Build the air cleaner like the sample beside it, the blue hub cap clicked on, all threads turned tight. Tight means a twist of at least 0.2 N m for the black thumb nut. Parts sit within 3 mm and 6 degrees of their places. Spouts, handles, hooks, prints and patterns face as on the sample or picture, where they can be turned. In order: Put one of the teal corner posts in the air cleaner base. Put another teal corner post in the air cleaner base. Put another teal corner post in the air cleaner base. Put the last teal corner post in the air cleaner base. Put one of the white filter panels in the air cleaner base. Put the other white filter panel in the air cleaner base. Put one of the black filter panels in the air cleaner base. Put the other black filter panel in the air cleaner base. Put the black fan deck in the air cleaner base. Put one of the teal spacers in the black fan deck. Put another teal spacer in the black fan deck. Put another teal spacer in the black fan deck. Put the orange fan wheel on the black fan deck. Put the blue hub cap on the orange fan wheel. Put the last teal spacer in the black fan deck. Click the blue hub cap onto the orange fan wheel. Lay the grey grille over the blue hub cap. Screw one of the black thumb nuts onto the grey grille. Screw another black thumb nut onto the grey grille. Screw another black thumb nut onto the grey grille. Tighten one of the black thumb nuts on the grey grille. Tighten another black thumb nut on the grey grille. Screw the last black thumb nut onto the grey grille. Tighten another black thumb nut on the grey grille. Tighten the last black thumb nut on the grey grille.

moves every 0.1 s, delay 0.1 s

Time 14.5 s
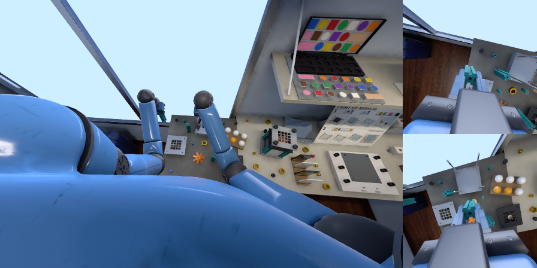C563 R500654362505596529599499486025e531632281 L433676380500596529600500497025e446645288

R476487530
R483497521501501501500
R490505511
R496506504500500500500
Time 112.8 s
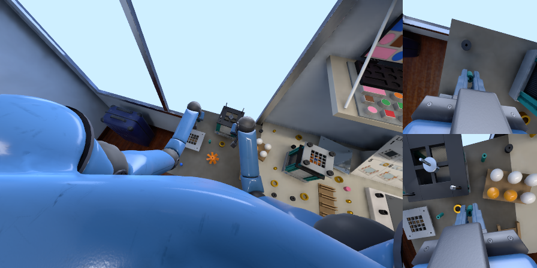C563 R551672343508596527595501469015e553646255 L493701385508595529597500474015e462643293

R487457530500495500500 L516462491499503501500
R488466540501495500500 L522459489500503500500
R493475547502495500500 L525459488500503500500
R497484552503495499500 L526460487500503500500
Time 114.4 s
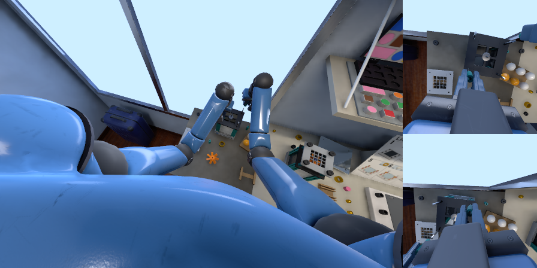C563 R564655382502595531600500491015e558630291 L528655367511596527592500462015e478638297

R500501499499500500500
hold
hold
hold
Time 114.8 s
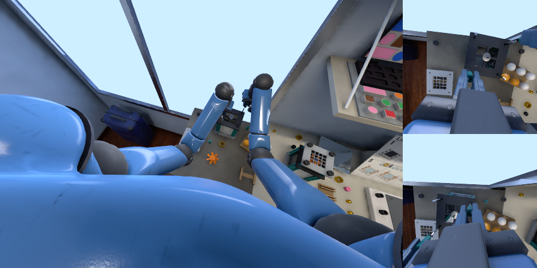C563 R564655381502596529600500491015e558630290 L528656367511596527592500462015e478638296

hold
hold
hold
R500499500 L499499499
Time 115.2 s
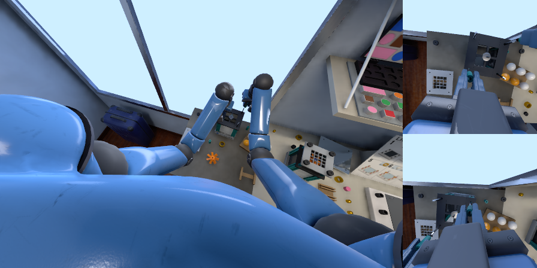C563 R564655381502595530600500491015e558630290 L528655367511596527592500462015e478638297

L499499499
hold
R499500499
hold
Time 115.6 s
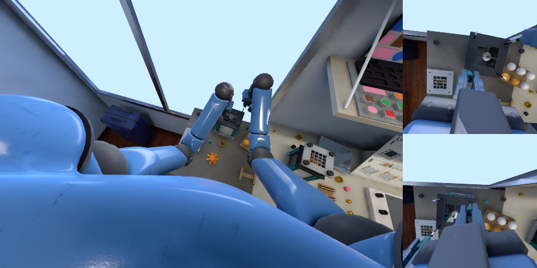C563 R564655381502595530600500491015e558630290 L528655367511596527592500462015e478638297

R499503500 L500503500
R499509500 L501508499
R498512500 L500511499
R499510500 L500510499
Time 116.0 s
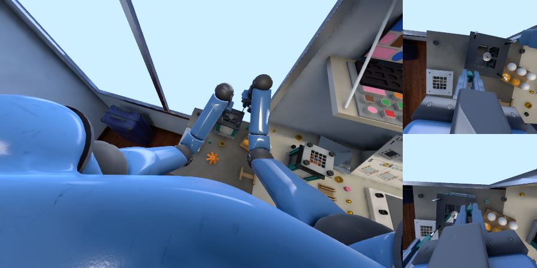C563 R563658381502596529600500491015e558630289 L528658367511596527592500462015e477639295

R500508500 L500508500
R500507500 L500507500
R500507500 L500507500
R500507500 L500507500
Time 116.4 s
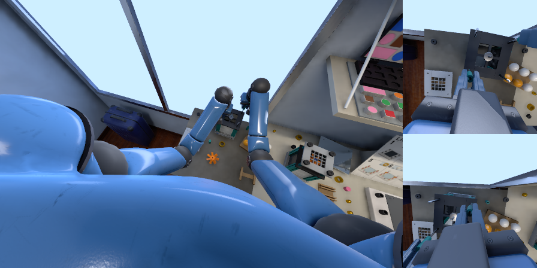C563 R563662381502596530600500491015e558631288 L528661367511596527592500462015e476639294

R500506500 L500505499
L500504499
hold
hold
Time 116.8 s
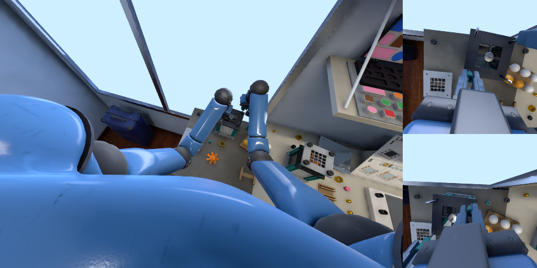C563 R563664382503595530600500491015e558631288 L528662367511596527592500462015e476639294

hold
R500507500 L499502499
R500514500 L499500499
R500519500 L500500500
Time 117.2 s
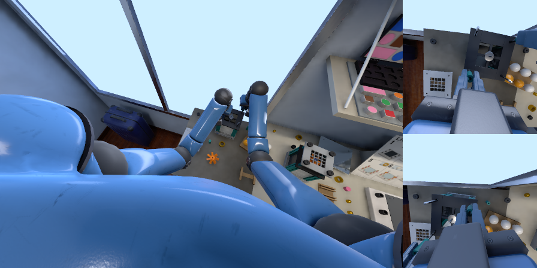C563 R563667381502596529600500491015e558632287 L528662367511596527592500462015e476640294

R499519500 L500502500
R499515499
R500508499
R500504499
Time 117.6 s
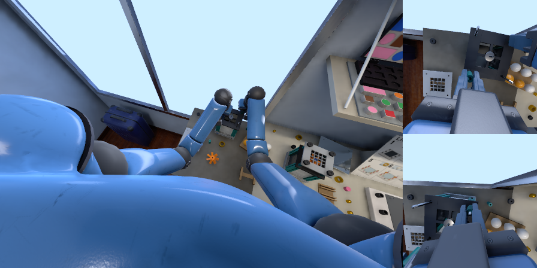C563 R563673381502595530600500491015e557633286 L528663367511596527592500462015e476640294

hold
hold
R500501500500500500514 L500507500
L500515500
L500520500
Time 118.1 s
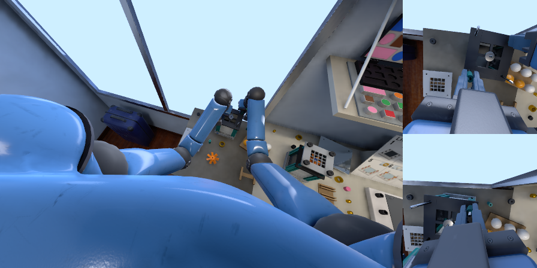C563 R563673382502595530600500491015e558633286 L528665367511596527592500462015e475640293

L500520500
L500515500
L500509500
hold
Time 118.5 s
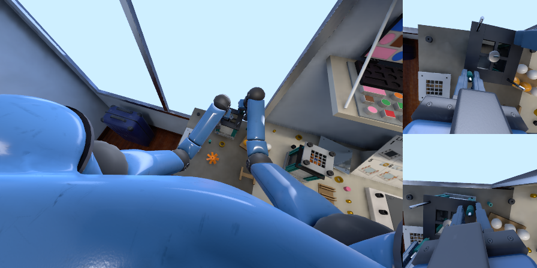C563 R563674381502595530600500491029e558633286 L528673367511596527592500462015e474641291

hold
hold
R500499500
hold
L500501500500500500514
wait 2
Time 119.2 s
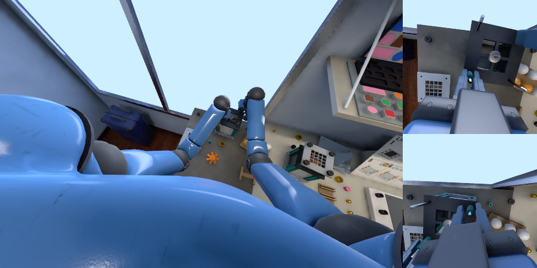C563 R563674382502595530600500491029e558633286 L528673367511596527592500462015e474641291

hold
hold
hold
hold
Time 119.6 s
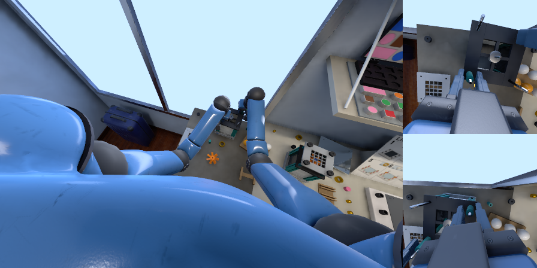C563 R563674381502595530600500491029e558633286 L528674367511596527592500462029e474641291

hold
R499492500 L500491499
R500483500 L500483499
R500475499 L500475500
R501472497500500500503 L499472498500500500540
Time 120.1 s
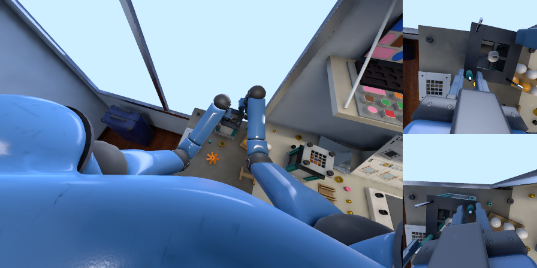C563 R563669381502595530600500491029e558632287 L528669366511596527592500462029e475640293

R505479487500501500500 L497481486498499501540
R510492475500503500500 L494495471496498502540
R519510473499504500500 L491511461495497502540
R526524478499504500500 L490523457494496502540
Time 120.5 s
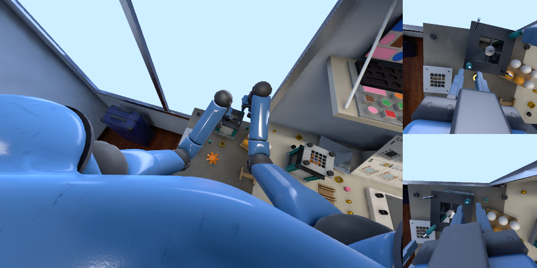C563 R566662374503595530599500489032e559636281 L526663358509597524593500464037e473642288

R527535489500504500500 L490530457494495502540
R524540498500505500500 L491533459494496502535
R520544503500505500500 L491535461494496502500
R515544505500505500500 L491536462494496502500
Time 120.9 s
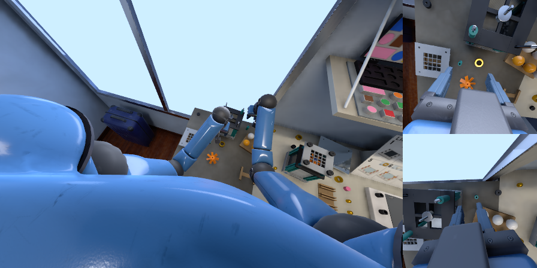C563 R578678371505596529598500482032e562638277 L522676340505599515595500470093e465647277

R510542504500504500500 L492536462494496502500
R506539503500503500500 L492537463493496502500
R503530501501503500500 L493537468494497501500
R501519501 L494535474495497501500
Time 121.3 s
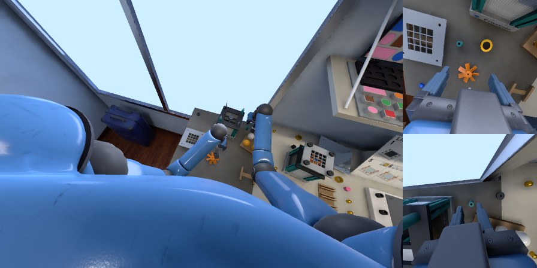C563 R582696372506596528597501476032e563638277 L519693323501600506597500476093e457648268

R500510500500501499500 L496528483496497501500
R500503501 L498519491497498500500
L499510496
L500504499
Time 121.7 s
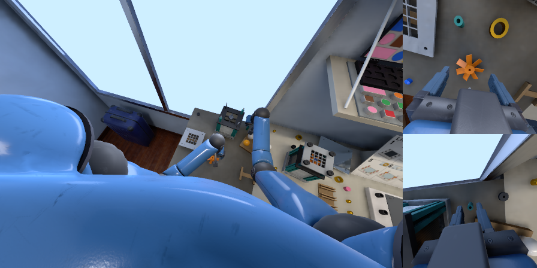C563 R582700373507596528597500475032e563637278 L517704317500600501598500479093e455649266

hold
L500499500
hold
hold
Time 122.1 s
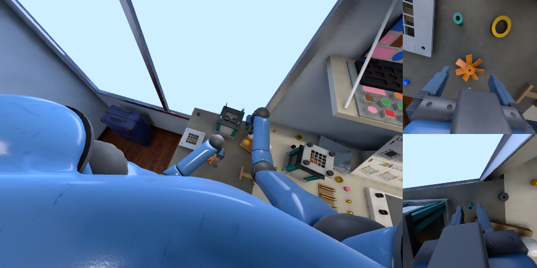C563 R582700373507596528597500475032e563637278 L517704317500600501598500479093e455649266

R500512500 L500513500499500500500
R499524500 L500525499
R499524500 L500524499
R500517500 L500517499500500501500
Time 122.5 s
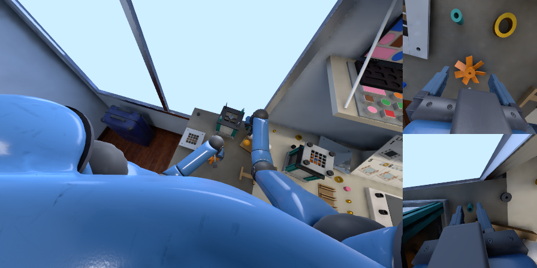C563 R582707373507596528597500475032e563637279 L517711316500600500598500479093e455649266

R500509500 L500509499
hold
L499500500
R500499500500500500468 L499500500500500499481
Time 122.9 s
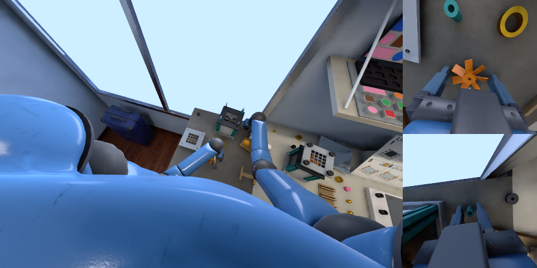C563 R582710373507596528597500475032e563636279 L517715316499600500598501479093e455649266

hold
hold
hold
hold
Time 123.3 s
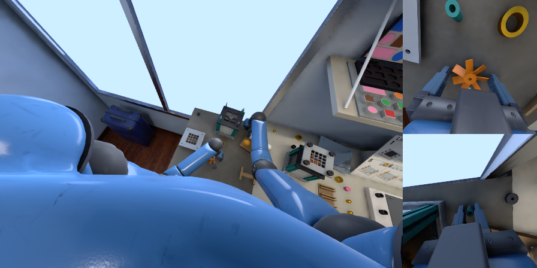C563 R582710373507596528597500475015e563636279 L517715316500600500598500479091e455649266

hold
hold
hold
R500494500 L500494500
R500489499 L500489500
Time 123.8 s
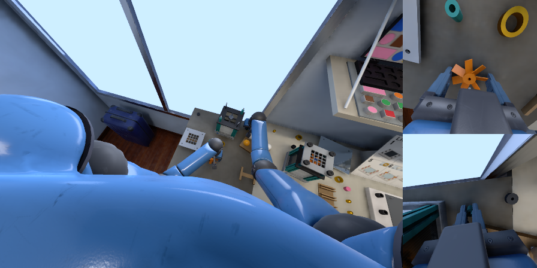C563 R582710373507596528597500475015e563637279 L517714316500600500598500479080e455649266

R499484499 L500484500
R500479500 L499478501
R501470504 L497470506503501500500
R503463509 L495463513507502499500
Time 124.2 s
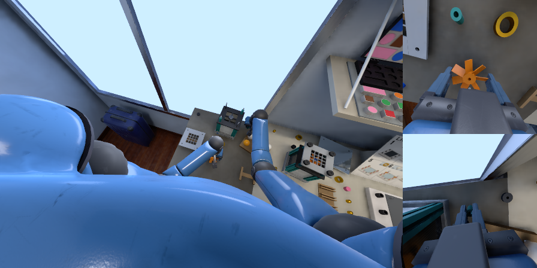C563 R582702373507596528597500475015e563637278 L517706317500600501598500479080e454649266

R505458518 L499458521509502498500
R507456524 L505455526510502498500
R509457529 L512455530511502498500
R509461530 L517458532510503498500
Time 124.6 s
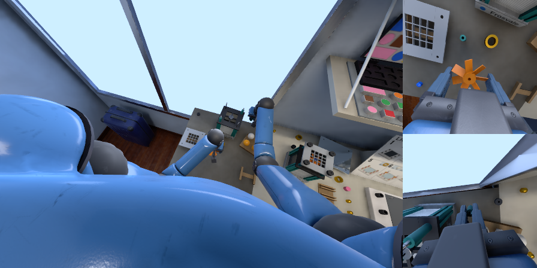C563 R584683381507596528597500475015e565630288 L517687327504599515597500476080e457648268

R508468526 L521460533509503498500
R506476519 L523463534507503498500
R503487510 L524465534505503498500
R501495503 L525467535503503499500
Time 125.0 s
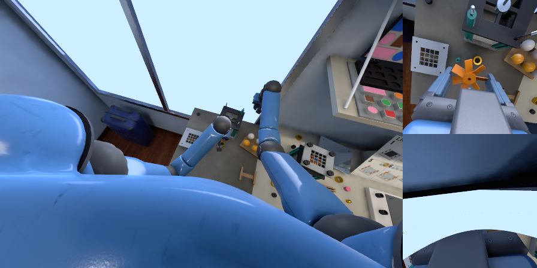C563 R587670392507596528597500475015e567622297 L526670341507596526596500471080e469645279

L525471537500503500500
L525474538496503501500
L525479539492503503500
L524485540490503504500
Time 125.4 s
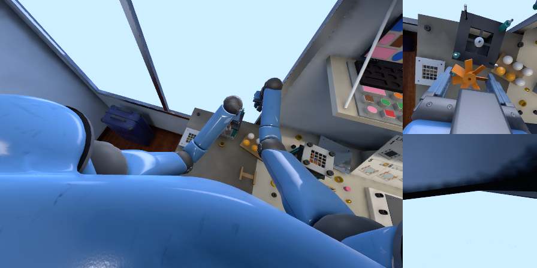C563 R587670392508596528597500475015e567622297 L537658358508597523594500467080e484635297

L520499536488503504500
L515513530488503504500
L508518518490502503500
L502517506493501502500
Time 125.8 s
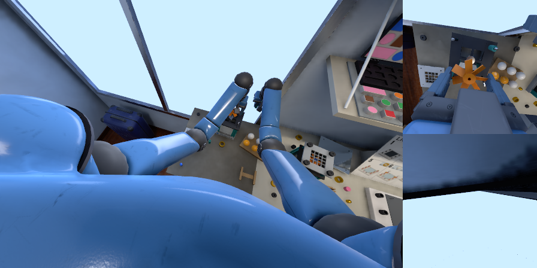C563 R587670392507596528597500475015e567622297 L545659373501600505593501463080e494620312

L499512501497501501500
hold
L500501499
hold
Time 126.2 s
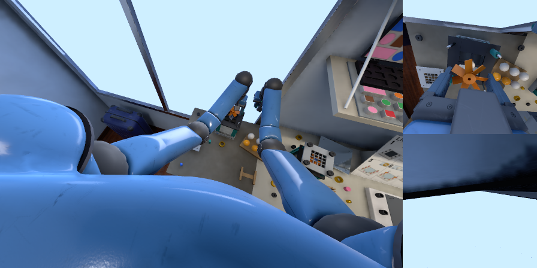C563 R587670392507596528597500475015e567622297 L545663374500600500592500462080e494619314

L500501499499500501500
hold
L500499500500500500500
L500500500
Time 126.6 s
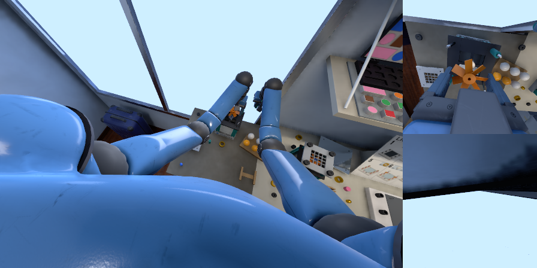C563 R587670392507596528597500475015e567622297 L545663374499600499592500462080e494619314

L500510498
L501521497
L501518498
L500509500
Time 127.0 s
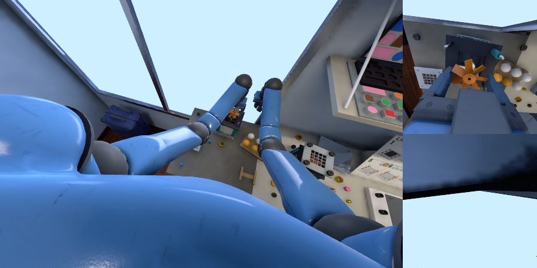C563 R587670392507596528597500475015e567622297 L546669373499600499592500462080e494620313

L500505500
L500504499
L500503499
hold
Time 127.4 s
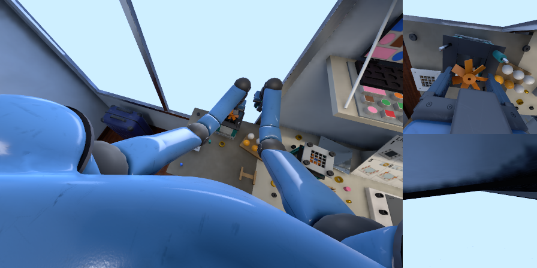C563 R587670392507596528597500475015e567622297 L546671373500600500592500462080e494620313

hold
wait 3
L501499500
hold
L500499499
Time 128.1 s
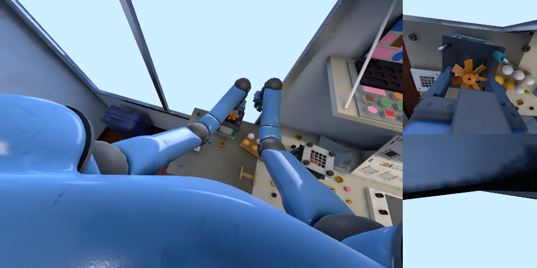C563 R587670392507596528597500475015e567622297 L546671373500600500592500462080e494620313

hold
hold
L500503499
L500507499
L500510499
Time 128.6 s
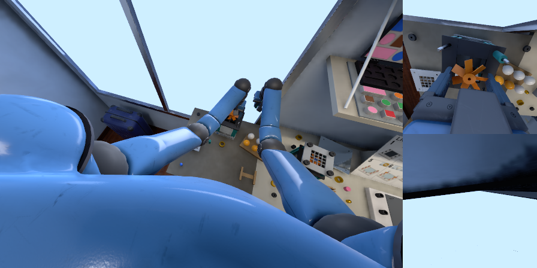C563 R587670392507596528597500475015e567622297 L546673373500600500592500462080e494620313

L500511500
L501508500
L500504500
L500501499
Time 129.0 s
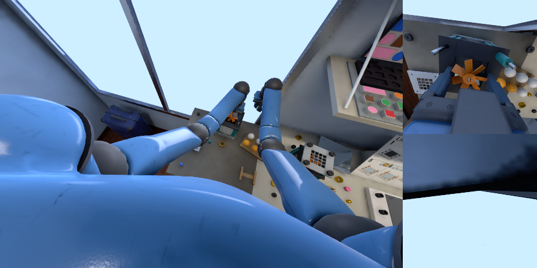C563 R587670392507596528597500475015e567622297 L546676373500600500592500462080e494620313

hold
hold
L501500500500500500511
hold
hold
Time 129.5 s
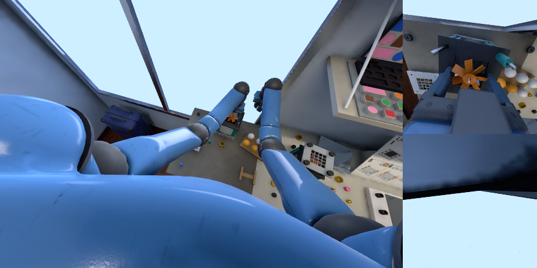C563 R587670392507596528597500475015e567622297 L546677373500600500592500462088e494620313

hold
hold
hold
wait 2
L499494499
